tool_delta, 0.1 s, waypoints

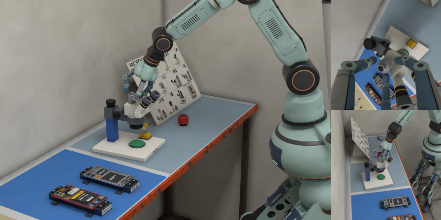R -129 695 1928, -45 88 15, 80 47 -38, 47, tips 0 -31 147, 27 16 146, -27 16 146. Base. Camera 1683, 0 37 93, 100 1 0

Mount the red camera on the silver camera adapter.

R500495491500500500499t500500500i501500500m500500500 B500500500
